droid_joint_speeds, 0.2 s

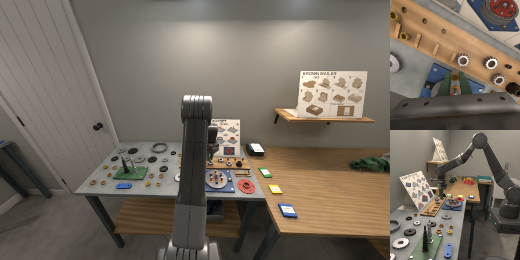R joints 11 46 74 0 59 -36, 601 -172 946, 1 0 -100, 42 -91 0, 19. Torso joints 484. Base. Camera -77 -9 1553, 87 -8 -49, -9 -100 0

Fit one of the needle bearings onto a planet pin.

[0.21, -0.33, 0.51, 0.00, -0.18, -0.21, 0.91, 0.000, 0.000, 0.000, 0.00]
